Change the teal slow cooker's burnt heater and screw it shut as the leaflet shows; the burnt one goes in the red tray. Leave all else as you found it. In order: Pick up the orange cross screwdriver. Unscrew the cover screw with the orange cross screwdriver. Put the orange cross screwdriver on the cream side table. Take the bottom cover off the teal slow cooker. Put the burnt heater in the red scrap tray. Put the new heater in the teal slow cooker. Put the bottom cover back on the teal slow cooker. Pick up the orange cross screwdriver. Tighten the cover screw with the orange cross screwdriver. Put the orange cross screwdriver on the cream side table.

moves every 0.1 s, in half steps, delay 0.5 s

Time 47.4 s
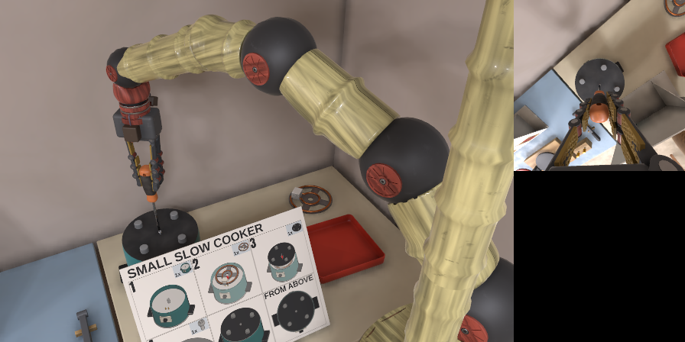C537 R430668472498600496596501473031e508567408

R504494496498618501500
R503494496498618501500
R503496496498618501500
R501496497500618500500
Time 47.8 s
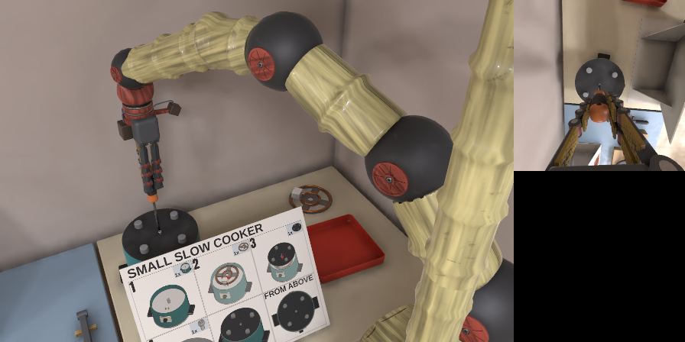C537 R430668471496600499544501410031e509565407

R501496497500618500500
R501496497500618500500
R504496498500618500500
R502496499500618500500
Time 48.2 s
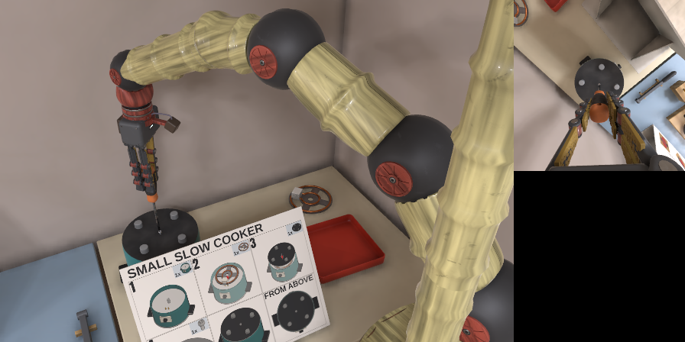C537 R430668471496600502463500407031e510564406

R502496499499618503500
R502496499499618503500
R502496499500618500500
R502494499500618500500
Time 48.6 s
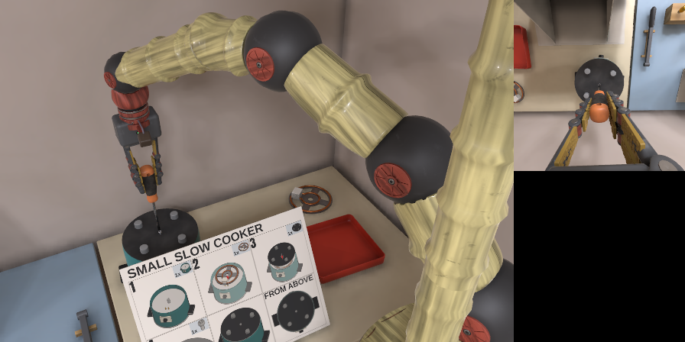C537 R430668471499600504407501464031e509564405

R503496501500618500500
R503496501501618502500
R503496501500620500500
R503496501501612502500
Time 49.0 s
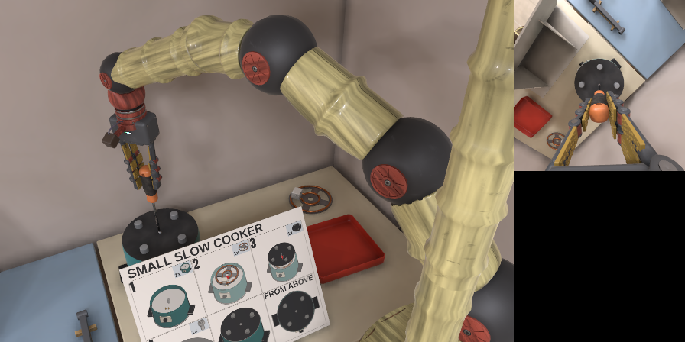C537 R429668471502600503411500545031e507565405

R504504500500572500500
R505512497500520500500
R504510498500458500500
R503504496500412500500
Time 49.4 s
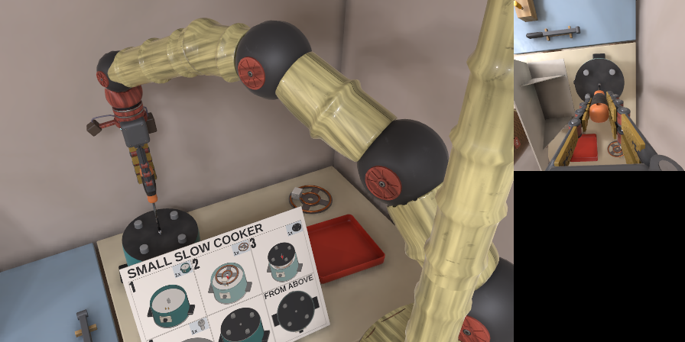C537 R429668471504600501474500596031e506568406

R504504496500386500500
R504502496500380500500
R505502497500380500500
R506502499498380501500
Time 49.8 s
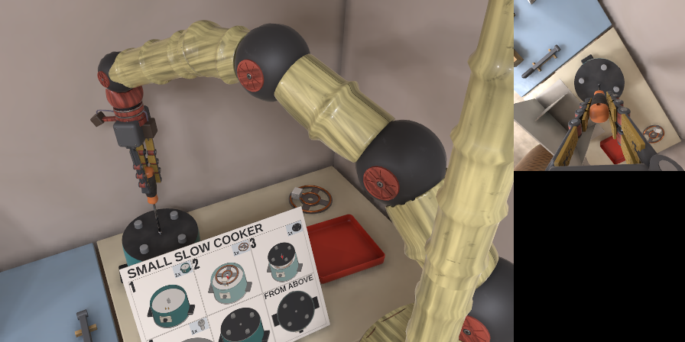C537 R429670471504600499512500599031e505569408

R506502499498380501500
R506502499500380500500
R505502497500380500500
R505502497500380500500
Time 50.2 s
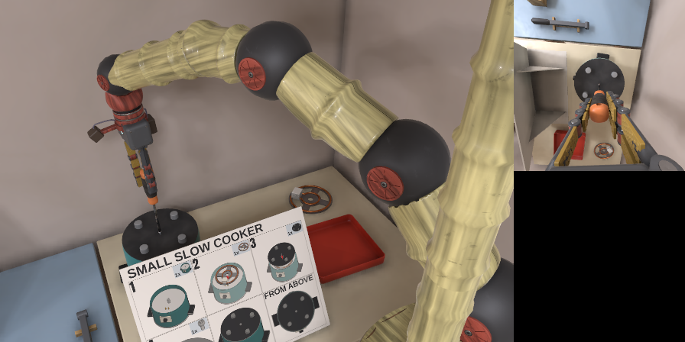C537 R429670471504600503439500579031e505568406

R504502500500380500500
R504502500500380500500
R504502500500380500500
R504502500502380499500
